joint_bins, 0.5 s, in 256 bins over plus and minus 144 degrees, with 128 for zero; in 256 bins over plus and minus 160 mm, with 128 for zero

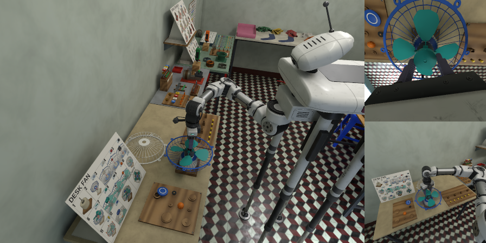R joints 55 97 -80 117 -79 95 -121, 665 30 186, 0 0 -100, 6 -100 0, 54. Torso joints 649. Base. Camera 732 970 1044, -1 -79 -61, -100 -2 5

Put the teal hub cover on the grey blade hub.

128 127 127 129 127 127 128 103 128 128 128 128
